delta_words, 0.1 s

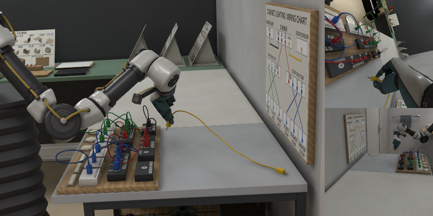R -2 415 1440, 34 90 27, -47 -9 88, 1, tips 16 35 124, 17 57 126, 7 45 63, -10 43 56, -22 42 51. Base. Camera 1363, -1 25 97, 100 6 0

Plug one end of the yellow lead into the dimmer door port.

R left 27 near 14 tipaway 4 ccw 15 tipright 6 close 1t500514496i502486495m500500500r500500500l500500501 B500500500
